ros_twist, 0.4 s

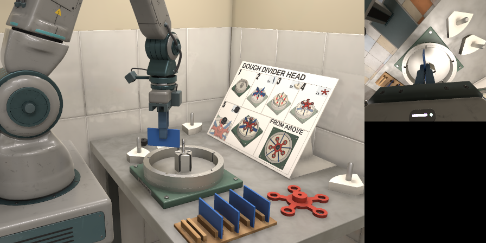R 391 133 955, -1 -1 -100, 63 78 -1, 3. Base. Camera 23 -659 1257, 45 84 -30, 88 -47 0

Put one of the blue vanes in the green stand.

twist: {linear: {x: 0.002, y: 0.017, z: -0.022}, angular: {x: 0.01, y: -0.01, z: 0.09}}
gripper: {position: 0.000}
cmd_vel: {linear: {x: 0.000, y: 0.000}, angular: {z: 0.000}}
